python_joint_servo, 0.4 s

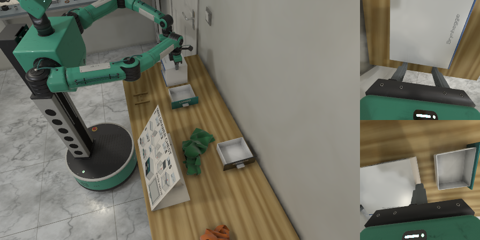R joints 85 -13 -93 42 -90 83 -139, 682 162 157, -1 4 -100, 26 -97 -4, 0. L joints 91 55 -101 92 92 -77 -39, 630 355 158, 1 -5 -100, -97 -25 0, 66. Torso joints 675. Base. Camera 718 -1082 1148, -2 63 -78, 100 -2 -4
right.servo_j([1.486, -0.226, -1.630, 0.740, -1.569, 1.456, -2.434])
right.gripper.move(0.000)
left.servo_j([1.591, 0.953, -1.769, 1.598, 1.605, -1.347, -0.678])
left.gripper.move(0.066)
torso.move(0.675)
base.move(0.000, 0.000, 0.000)

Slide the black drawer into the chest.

right.servo_j([1.555, -0.072, -1.597, 0.984, -1.540, 1.506, -2.345])
left.servo_j([1.651, 0.862, -1.786, 1.570, 1.596, -1.444, -0.638])
torso.move(0.677)
